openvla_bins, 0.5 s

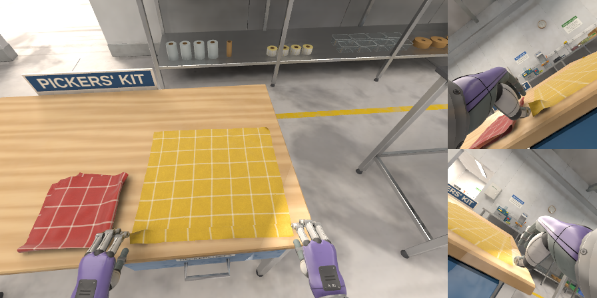R 179 211 514, -6 -17 98, -5 -98 -17, 28, tips 15 25 124, 21 69 125, 4 69 125, -13 68 122. L -237 227 500, 1 -18 98, -1 98 18, 28, tips 15 -25 124, 21 -69 125, 4 -69 125, -13 -69 122. Base. Head -5 52. Camera 1383, 0 -62 -79

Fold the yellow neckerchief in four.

129 125 127 125 128 128 100 128 123 128 128 133 128 128 133 128 128 133 128 128 126 127 124 128 128 100 128 134 128 128 123 128 128 123 128 128 123 127 128 128 128 128 128
